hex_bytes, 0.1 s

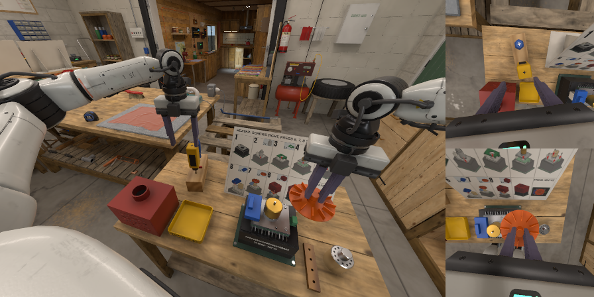R 247 342 239, 0 100 0, 91 0 -43, 21. L -141 319 450, 0 100 -2, 100 0 -9, 77. Base. Camera 576, 0 61 79, 100 0 0

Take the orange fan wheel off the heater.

87390087C8027F2868FFF8588517F97FC8187E666F800800800
